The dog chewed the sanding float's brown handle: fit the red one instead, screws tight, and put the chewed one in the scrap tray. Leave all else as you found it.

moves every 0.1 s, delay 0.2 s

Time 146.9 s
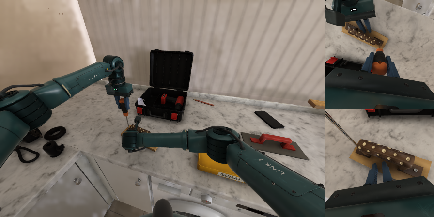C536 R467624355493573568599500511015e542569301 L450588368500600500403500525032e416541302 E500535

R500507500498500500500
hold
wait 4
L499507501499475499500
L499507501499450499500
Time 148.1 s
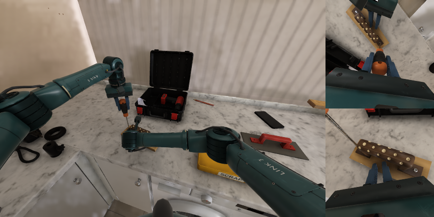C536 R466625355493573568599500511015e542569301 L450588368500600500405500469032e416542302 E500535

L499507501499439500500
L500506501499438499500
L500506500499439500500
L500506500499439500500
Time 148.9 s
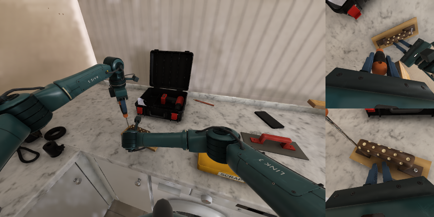C536 R466625355493573568599500511015e542569301 L450588368499600501561501421032e416543302 E500535

L500506501499439500500
L501506501499439500500
L500506501499439500500
L500506501499439499500
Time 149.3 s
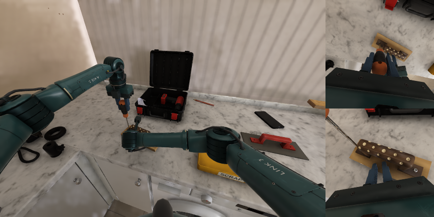C536 R466625355493573568599500511015e542569301 L451588368499600500599501487032e416544302 E500535

L500506501499439499500e502508501
L500506501499439500500e502508500
L500506502499439500500e502508499
L500505502499442499500e502507500
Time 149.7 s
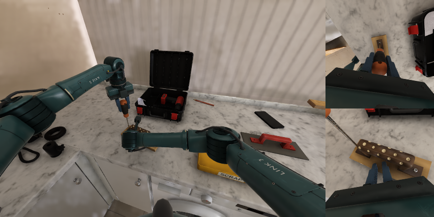C536 R466625355493573567599500511015e542569301 L451588368499600500564500577032e417546302 E500535

L500501501499464499500e500500500
L500496501499490499500
L500495501499522499500
L500496500500547500500
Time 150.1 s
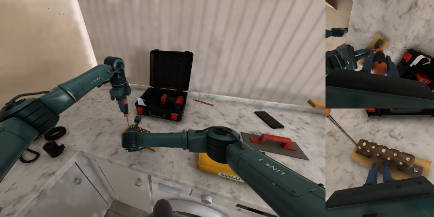C536 R466625355493573567599500511015e542569301 L451588368499600500505500600032e417546302 E500535

L500499500501559500500
L500500500501559500500
L499501500500560500500
L499501501500560500500
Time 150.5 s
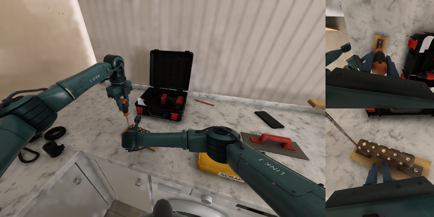C536 R466624355493574567599500511015e542569301 L451587367500600500557501582032e417545302 E500535

L499500501500561500500
L499500500501561500500
L499501501501561500500
L499501501500560500500
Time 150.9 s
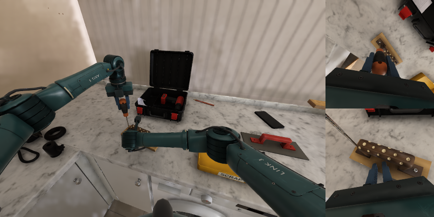C536 R466624355493574567599500511015e542569301 L451587367499600500600501507032e416543302 E500535

L499500501500561500500
L499500501500560500500
L499501502500560500500
L499501502500560500500
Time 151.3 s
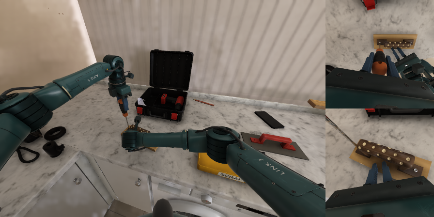C536 R466624355493574567599500511015e542569301 L450587367499600501567501426032e415542302 E500535

L499501501500560500500
L499501501500561500500
L499500502500560500500
L500500502500561500500
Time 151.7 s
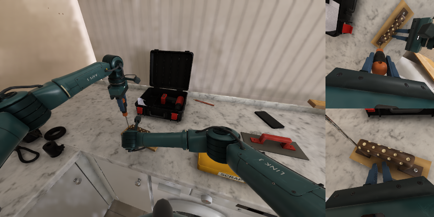C536 R466624355493574567599500511015e542569301 L450587367500600501474501403032e415542302 E500535

L500501502500561500500
L500501502500560500500
L500500502500560500500
L501501501500556500500
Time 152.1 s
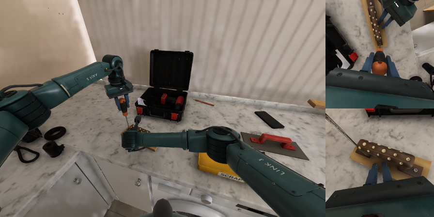C536 R466624355493574567599500511015e542569301 L450587368500600500413500450032e415541302 E500535

L501506501500536500500
L500511501500514500500
L499509501
hold
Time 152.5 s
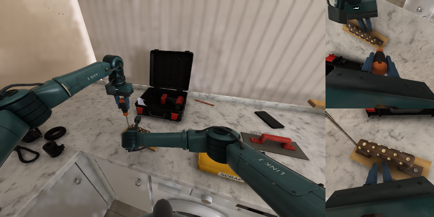C536 R466624355493573567599500511015e542569301 L450587368500600500402500522032e416541302 E500535

hold
L499506501500475500500
L499506501500450500500
L499506501499440499500
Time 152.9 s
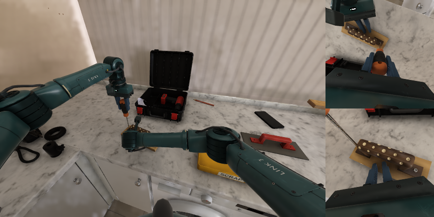C536 R466625355492573568599500511015e542569301 L450588368500600500402500521032e416541302 E500535

L499506501499439499500
L499506500500438500500
L499506500500439500500
L499506500499438499500
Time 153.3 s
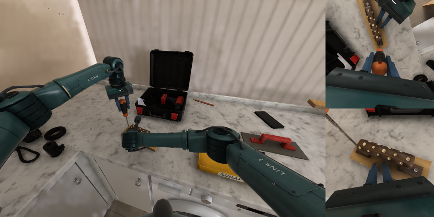C536 R466624355493573568599500511015e542569301 L450588368500600501428500431032e415542302 E500535

L499506500499438499500
L500506500499438500500e501508500
L500506500499438500500
L500506501499439499500
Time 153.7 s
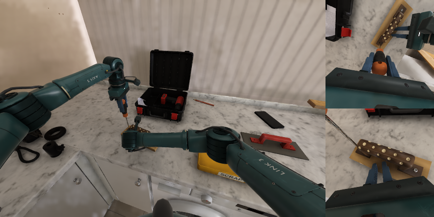C536 R466624355493573568599500511015e542569301 L450588368500600501498501400032e415542302 E500535

L500506501499438499500
L500506501499438500500
L501506501499438500500
L500506501499438500500
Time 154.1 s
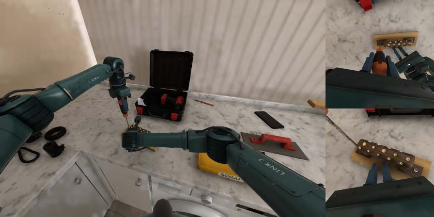C536 R466625355493573568599500511015e542569301 L450588368499600501577501436032e416544302 E500535

L500506501500439500500
L500506501500438500500
L500506501499438499500
L500506502499438499500
